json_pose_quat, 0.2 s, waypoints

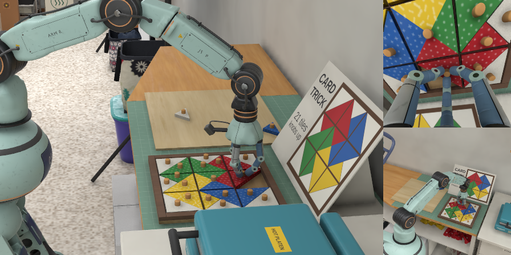R 603 -222 38, 0 -1 -100, 66 75 0, 13, tips 0 -14 146, 12 7 146, -13 7 146. Base. Camera 249 -1655 842, 14 90 -42, 99 -14 2
{"arm": {"position": [0.603, -0.222, 0.038], "rotation": [0.002, 0.350, 0.937, -0.002], "gripper": 0.013, "thumb": [0.000, -0.014, 0.146], "index": [0.012, 0.007, 0.146], "middle": [-0.013, 0.007, 0.146]}, "base": [0.000, 0.000, 0.000]}

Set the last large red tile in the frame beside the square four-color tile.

{"arm": {"position": [0.602, -0.220, 0.052], "gripper": 0.023, "thumb": [0.000, -0.020, 0.146], "index": [0.017, 0.010, 0.147], "middle": [-0.017, 0.010, 0.146]}}
